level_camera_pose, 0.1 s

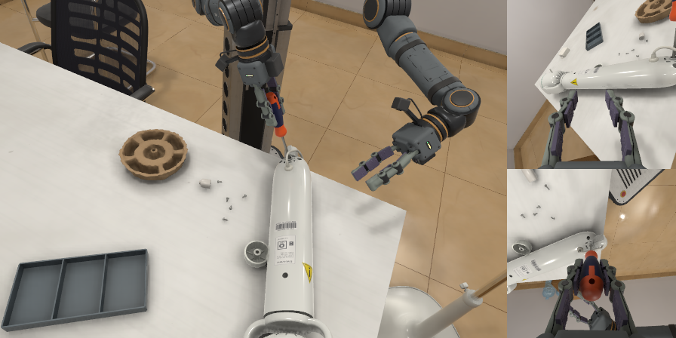R 88 482 607, 38 92 -8, 45 -11 89, 30. L 277 506 452, -76 48 -44, -15 52 84, 50. Camera 683, 6 74 67, 100 -9 0
R522621402538592492545489589030 L569626363424548456485552584050

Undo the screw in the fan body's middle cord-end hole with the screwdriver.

R522621402537593493487513598001 L569627363
